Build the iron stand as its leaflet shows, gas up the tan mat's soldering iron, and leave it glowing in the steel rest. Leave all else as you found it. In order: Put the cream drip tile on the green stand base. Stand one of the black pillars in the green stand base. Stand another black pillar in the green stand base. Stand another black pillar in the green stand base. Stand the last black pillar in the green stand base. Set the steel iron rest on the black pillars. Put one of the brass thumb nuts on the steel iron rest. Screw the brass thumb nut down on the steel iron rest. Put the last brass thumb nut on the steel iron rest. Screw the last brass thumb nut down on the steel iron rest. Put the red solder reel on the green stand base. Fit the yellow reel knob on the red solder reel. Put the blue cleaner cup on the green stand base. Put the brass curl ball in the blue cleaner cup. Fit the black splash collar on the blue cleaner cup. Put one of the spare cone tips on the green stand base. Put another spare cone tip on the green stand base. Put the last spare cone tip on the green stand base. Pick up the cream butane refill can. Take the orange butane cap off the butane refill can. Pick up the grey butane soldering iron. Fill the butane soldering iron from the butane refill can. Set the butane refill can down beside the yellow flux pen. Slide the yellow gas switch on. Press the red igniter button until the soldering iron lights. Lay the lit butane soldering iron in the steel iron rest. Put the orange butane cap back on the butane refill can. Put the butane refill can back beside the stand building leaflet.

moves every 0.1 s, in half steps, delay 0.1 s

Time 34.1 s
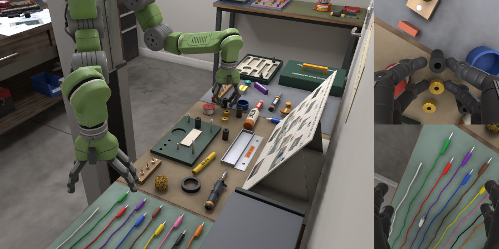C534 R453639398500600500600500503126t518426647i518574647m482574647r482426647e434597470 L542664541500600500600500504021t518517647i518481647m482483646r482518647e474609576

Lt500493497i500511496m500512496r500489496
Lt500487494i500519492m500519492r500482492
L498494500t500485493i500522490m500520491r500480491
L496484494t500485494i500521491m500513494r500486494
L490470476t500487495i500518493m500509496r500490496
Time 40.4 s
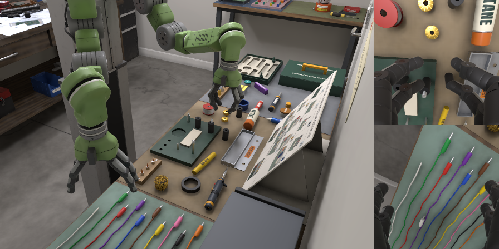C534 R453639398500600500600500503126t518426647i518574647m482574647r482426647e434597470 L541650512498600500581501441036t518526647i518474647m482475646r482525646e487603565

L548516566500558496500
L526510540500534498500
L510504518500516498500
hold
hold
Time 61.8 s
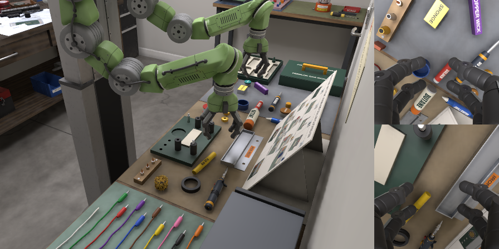C534 R533653473499600500600501499062t518461647i518539647m482539647r482461647e457609484 L568639558500600500599500515030t518523647i518477647m482477647r482523646e496598571

R570518514500572498500
R546512510500548496500
R520506504500524496500
hold
hold
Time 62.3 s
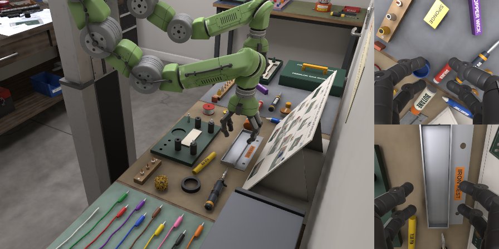C534 R548657476499600500588500453062t518461647i518539647m482539647r482461647e472607484 L568639558500600500599500515030t518523647i518477647m482477647r482523646e495598571

hold
hold
hold
R498508500
R498516500
R498528498502500500500
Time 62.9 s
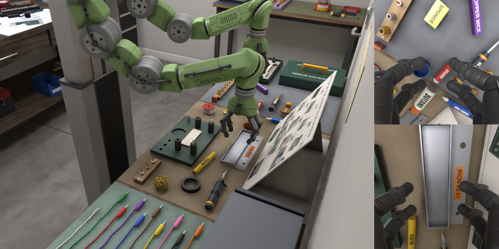C534 R547658476500600500589500453062t518461647i518539647m482539647r482461647e471608484 L568639558500600500599500515030t518523647i518477647m482477647r482523646e496598571

R500534498
R498538498
R500534498
R498524498
R496514500
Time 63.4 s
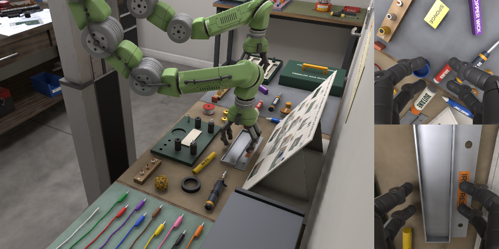C534 R548667475500600501588501453062t518461647i518539647m482539647r482461647e471609483 L568639558500600500599500515030t518523647i518477647m482477647r482523646e496598571

R496506500
Ri500501500
hold
hold
Rt500505500i500495500m500495500r500505500
hold
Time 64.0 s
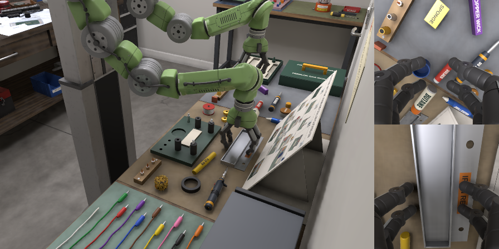C534 R548668475501600500588500453061t518461647i518538647m482539647r482461647e471610484 L568639558500600500599500515030t518523647i518477647m482477647r482523646e496598571

Rt500505500i500495500m500495500r500505500
Rt500505500i500495500m500495500r500505500
Rt500505500i500495500m500495500r500505500
Rt500501500i500499500m500499500r500501500
Rt500512497i500483497m500484497r500517496
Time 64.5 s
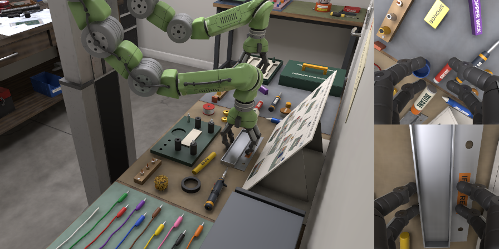C534 R548668475501600500588499453051t518468647i518534647m482535647r482467647e471610484 L568639558500600500599500515030t518523647i518477647m482477647r482523646e496598571

Rt500524492i500467489m500467489r500534488
Rt500532487i500457481m500458481r500544479
Ri500461482m500461482
R498494500m500462484
R498484500i500462483
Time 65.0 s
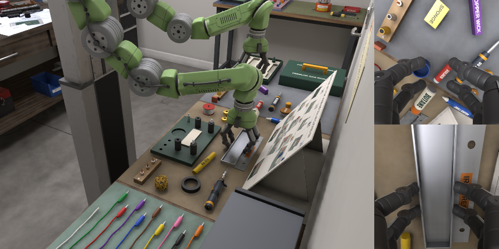C534 R548668475500600500588500453041t518472646i518529645m482529645r482472646e471610484 L568639558500600500599500515030t518523647i518477647m482477647r482523646e496598571

R490464500i500461483m500462483r500541480
R476442504
R450430510
R424424518
R402430522
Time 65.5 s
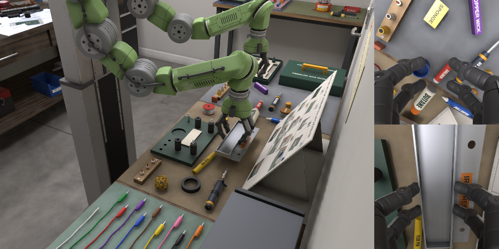C534 R541657477500600501588500453041t518472646i518529646m482529645r482472646e467610484 L569639558499600500599501515030t518523647i518477647m482477647r482523646e495598571

R388440524
R386458524
R392472522
R412486518
R438498514
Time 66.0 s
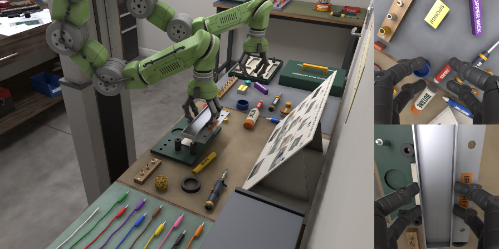C534 R511646483501600501588499453041t518472646i518529646m482529645r482472646e439611487 L568639558500600500599500515030t518523647i518477647m482477647r482523646e496598571

R466506510
R486508504
R496506500500500500500
hold
hold
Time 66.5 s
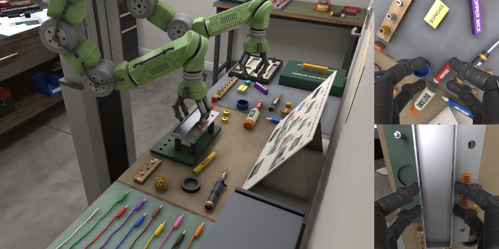C534 R507648484500600501589500453041t518472646i518529646m482529645r482472646e435612488 L568639558500600500599500515030t518523647i518477647m482477647r482523646e496598571

R496496502
hold
hold
R498500500
R496504500500500498500
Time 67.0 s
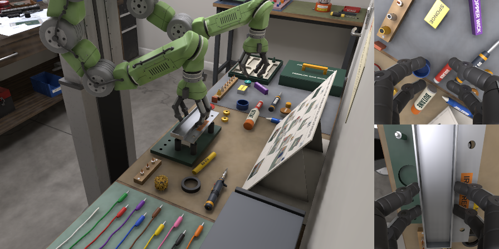C534 R507648484500600501588500453041t518472646i518529646m482529645r482472646e435613488 L568639558500600500599500515030t518523647i518477647m482477647r482523646e496598571

R496506500
R496510500e494504500
R498516502e494504500
R498520502e492506500
R498518502
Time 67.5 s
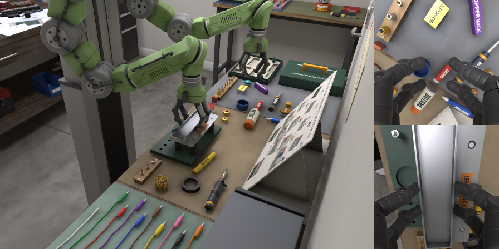C534 R507653484501600501588500453041t518472646i518529646m482529645r482472646e433614488 L568639558500600500599500515030t518523647i518477647m482477647r482523646e496599571

R498512500
R498504500500500498500
hold
hold
R496500500t500522492i500469488m500469489r500532487 L492502494500488500500t500502500i500497500m500497500r500502500
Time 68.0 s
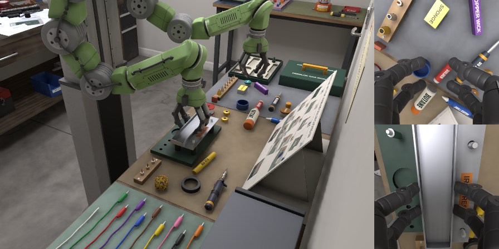C534 R507654484501600501588499453041t518472646i518529646m482529645r482472646e433615488 L568639558500600500599500515030t518523647i518477647m482477647r482523646e496599571

Rt500508498i500489497m500489497r500512497 L486508488500472500500t500505500i500495500m500495500r500505500
Rt500499500i500501500m500500501r500500501 L478516476500450500500i500495500e484510498
Rt500499500i500501500m500501500r500499500 L472524466500432500500
R498496500t500498500i500501500m500501500r500498500 L466528458500418498500
R498494498t500498500i500501500m500501500r500498500 L462532456500410498500
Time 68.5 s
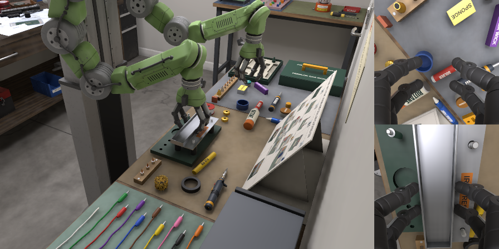C534 R507654484501600501588499453047t518470646i518532646m482532646r482470646e433615488 L563644551500600500581500559040t518528647i518472647m482472647r482528646e491603571

R496482490500502500500t500496500i500503500m500503500r500496500 L460532454500406500500
R494470476500506500500 L458532454498406500500
R492466446500512500500m500502500r500497500e504472498 L456532456498406500500
R488470418500516502500t500498500m500501500r500498500e502466496 L456532456498406500500
R484476392500522500500i500501501m500501501e506466494 L460530458500412500500
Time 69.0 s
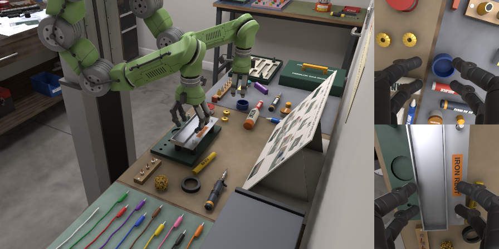C534 R506648476501600501585499448053t518466646i518535646m482534646r482466646e433612488 L553652541501600500517499599040t518528647i518472647m482472647r482528646e486611571

R480484376500524500500t500499501e514474488 L464528464500420500500
R478488368498524500500t500499501r500499501e520480482 L472520472498440500500
R474490368498522500500m500501500 L482512482498460500500
R462490372498522502500r500499500 L490504492498480500500
R450490380498520502500
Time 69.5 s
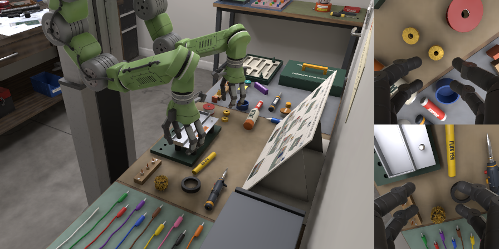C534 R499645441501600502572501430056t518464647i518536647m482536647r482464647e438605482 L546658533501600500462500592040t518528647i518472647m482472647r482528646e483617571

R434490390496520500500
R416490400496522500500
R402488410496524502500
R394488418498524502500
R390490424498524502500
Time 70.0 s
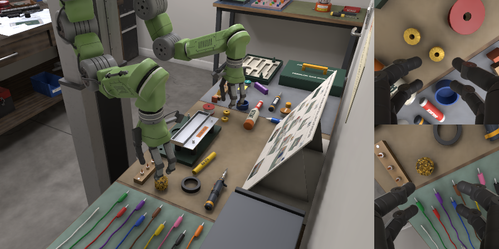C534 R480642417501600501558500419056t518464647i518536647m482536647r482464646e438603477 L546658533501600500462500592040t518528647i518472647m482472647r482528646e483617571

R388488430498526502500
R390488436498528502500
R400488442498526502500e488486474
R422490456500520502500e490482478
R450492470498514502500e494480484 Le500498500
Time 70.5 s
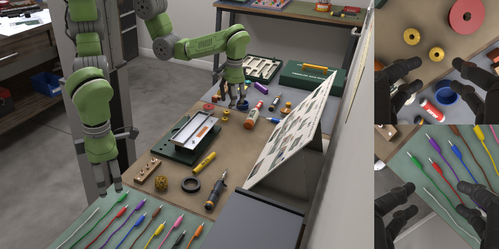C534 R451639399501600501537500407056t518464647i518536647m482536647r482464646e434599470 L546658533500600500462500593040t518528647i518472647m482472647r482528646e483617571

R474498488498508502500
R492498498
hold
hold
hold
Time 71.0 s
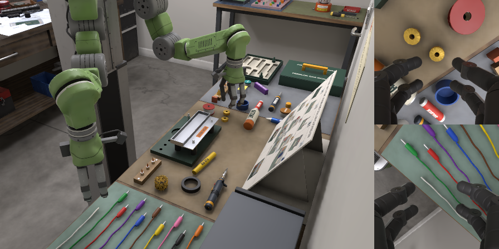C534 R448639397500600500533500406056t518464647i518536647m482536647r482464646e433598470 L546658533501600500462500593040t518528647i518472647m482472647r482528646e483617571

hold
hold
R500498504 L500500504
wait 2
L498498502
hold
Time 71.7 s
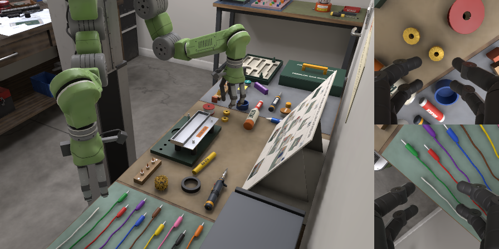C534 R448639397500600500533500406056t518464647i518536647m482536647r482464646e433598470 L546658533501600500462500593040t518528647i518472647m482472647r482528646e483617571

L498502502
L500510502
L500522500
L500532502500498502500
L498536502
L500534502
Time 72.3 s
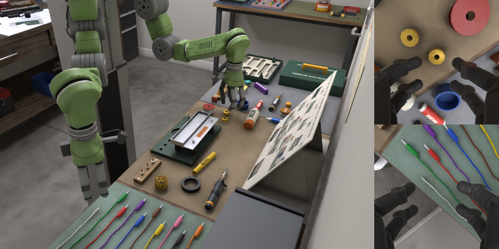C534 R448639397500600500533500406056t518464647i518536647m482536647r482464646e433598470 L546662533500600500462500592040t518528647i518472647m482472647r482528646e482618571

L498528502
L498520502
L498510502
hold
L500500502
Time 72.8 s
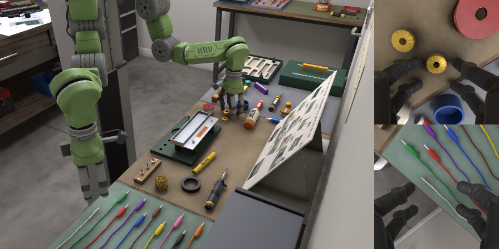C534 R448639397500600500533500406056t518464647i518536647m482536647r482464646e433598470 L546669533500600500461500592040t518528647i518472647m482472647r482528646e481619572

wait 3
Lt500497500i500503500m500503500r500498500
Lt500494500i500505500m500506500r500492500
Li500505500r500495500
Lt500494500i500505500m500506500r500495500
Lt500495500i500505500m500505500r500495500
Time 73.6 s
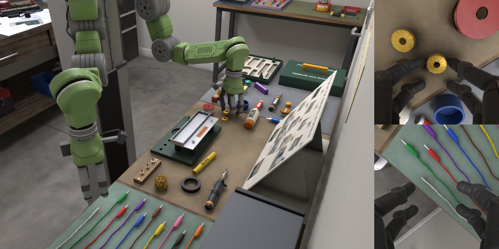C534 R448639397500600500533500406056t518464647i518536647m482536647r482464646e433598470 L546669533500600500461500592029t518522647i518477647m482478647r482522646e481619572

Lt500497499i500503499m500504499r500497499
Lt500492497i500512496m500512496r500488496
Lt500486495i500520493m500520492r500481493
L498496500500502500500t500483493i500525490m500523490r500477491
L496486494500506500500i500523490m500515493r500485493
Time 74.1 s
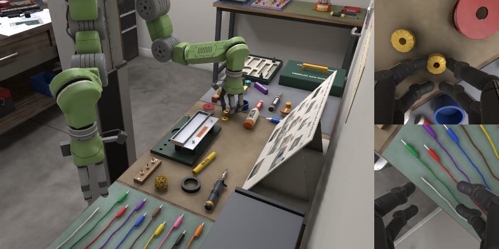C534 R448639397500600500533500406056t518464647i518536647m482536647r482464646e433598470 L546669533500600500461500592020t518518646i518482646m482494642r482507642e481619572

L490472482500512500500t500487495i500518493m500506498r500494498
L480452456500528500500t500490497i500513496m500501500r500499500
L468438428500544500500t500493498i500510497m500498501r500502501
R498500502 L458432402500560500500t500494498i500507498m500496502r500504502
L450436388500570502500t500495498i500506498m500495502r500505502
